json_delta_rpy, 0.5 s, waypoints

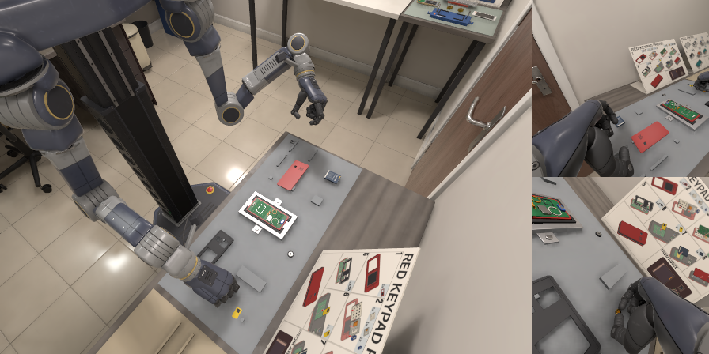R 488 -224 -2, 2 -7 -100, 96 28 0, 1, tips 18 33 106, 19 56 107, 6 44 74, -10 40 65, -21 39 59. L 410 296 137, 8 -53 -85, -96 19 -20, 27, tips 16 -18 107, 16 -76 107, 6 -43 74, -10 -41 66, -21 -40 60. Base. Camera 685 -276 736, -34 45 -82, 81 58 -2

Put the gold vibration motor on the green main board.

{"right": {"position": {"x": -0.8, "y": 34.5, "z": 35.7}, "grip": 0.00, "thumb": {"thumb_x": 0.1, "thumb_y": 3.7, "thumb_z": -1.7}, "index": {"index_x": 0.1, "index_y": -3.9, "index_z": -1.9}, "middle": {"middle_x": 0.1, "middle_y": 0.1, "middle_z": -5.2}, "ring": {"ring_x": 0.1, "ring_y": -0.1, "ring_z": -5.7}, "little": {"little_x": 0.7, "little_y": 1.1, "little_z": -4.3}}, "left": {"grip": 0.29, "thumb": {"thumb_x": 0.0, "thumb_y": 0.1, "thumb_z": 0.0}, "index": {"index_x": -0.1, "index_y": 0.0, "index_z": -0.1}, "middle": {"middle_x": 0.0, "middle_y": 0.0, "middle_z": 0.1}, "little": {"little_x": 0.4, "little_y": 0.0, "little_z": -0.7}}, "base": {"forward": -0.1, "left": -0.1, "turn_left": 0.0}}
